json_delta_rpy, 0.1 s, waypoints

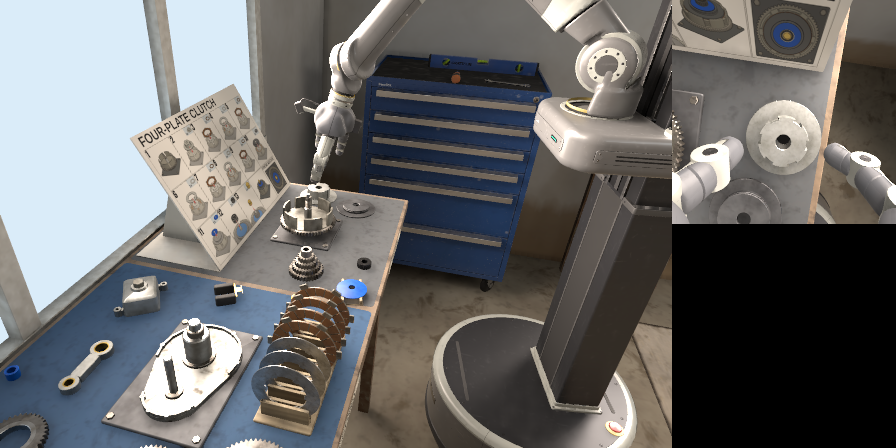R 677 -24 83, 25 1 -97, -6 -100 -3, 71, tips 0 -48 176, 30 124 157, 0 46 178, -30 124 157. Camera 548 1079 570, 6 -86 -51, -99 -10 4

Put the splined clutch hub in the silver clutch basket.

{"arm": {"position": {"x": -1.3, "y": 0.6, "z": -27.6}, "rotation": {"roll": -2.7, "pitch": -9.0, "yaw": -4.7}, "grip": 0.48, "thumb": {"thumb_x": 0.0, "thumb_y": -0.4, "thumb_z": 0.0}, "index": {"index_x": 0.0, "index_y": 0.1, "index_z": -0.1}, "middle": {"middle_x": 0.0, "middle_y": 0.1, "middle_z": -0.1}, "ring": {"ring_x": 0.0, "ring_y": 0.1, "ring_z": -0.1}}}
